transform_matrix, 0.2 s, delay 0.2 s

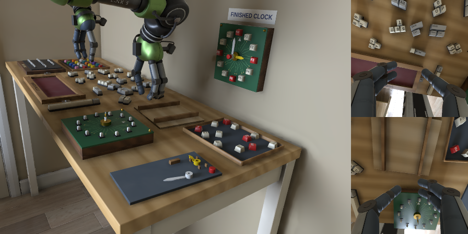R 470 -71 911, 0 0 -100, 26 -96 0, 34, tips 0 -26 145, 12 25 146, -12 25 146. L 379 261 954, 0 -1 -100, 26 -97 1, 50, tips 0 34 145, 12 -34 146, -12 -33 147. Base. Camera 179 -742 1129, 46 81 -37, 88 -48 6
right matrix: 0.965 0.264 0.000 0.470 0.264 -0.965 0.000 -0.071 0.000 0.000 -1.000 0.911; gripper: 0.034; thumb: 0.000 -0.026 0.145; index: 0.012 0.025 0.146; middle: -0.012 0.025 0.146
left matrix: 0.965 0.261 0.002 0.379 0.261 -0.965 -0.005 0.261 0.000 0.005 -1.000 0.954; gripper: 0.050; thumb: 0.000 0.034 0.145; index: 0.012 -0.034 0.146; middle: -0.012 -0.033 0.147
base: 0.000 0.000 0.000

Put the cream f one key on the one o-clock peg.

right matrix: 0.964 0.264 0.001 0.469 0.264 -0.964 0.000 -0.070 0.001 0.001 -1.000 0.911
left matrix: 0.965 0.261 0.002 0.378 0.261 -0.965 -0.006 0.261 0.001 0.006 -1.000 0.954; middle: -0.012 -0.034 0.147
base: 0.080 -0.001 0.097
